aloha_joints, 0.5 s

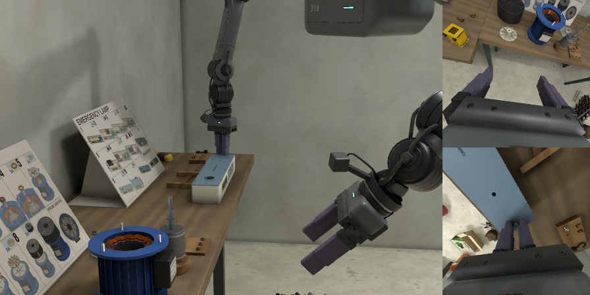R joints 31 94 -109 96 -13 -3 -124, 95 -604 896, 0 0 -100, 54 -84 0, 15. L joints -9 65 -9 85 -41 14 -135, 466 464 1012, 54 -48 -69, -58 -81 11, 94. Torso joints 629. Base. Camera 974 1170 1383, -43 -87 -23, -90 44 -2
[-0.148, 1.138, -0.155, 1.484, -0.723, 0.249, -2.348, 1.00, 0.546, 1.637, -1.897, 1.672, -0.224, -0.047, -2.156, 0.16, 0.629, 0.000, 0.000, 0.000]

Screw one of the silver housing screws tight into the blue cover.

[-0.149, 1.138, -0.155, 1.484, -0.723, 0.249, -2.348, 1.00, 0.512, 1.637, -1.869, 1.673, -0.217, -0.048, -2.579, 0.03, 0.629, 0.000, 0.000, 0.000]
